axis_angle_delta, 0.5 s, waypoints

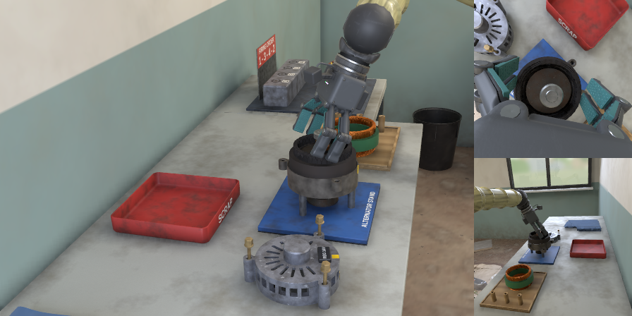R 761 -120 900, 44 6 -90, 15 -99 0, 112. Camera 893 836 1318, 1 -91 -41, -100 2 -6

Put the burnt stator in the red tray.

position: 0.0 0.0 0.3; gripper: 9.5
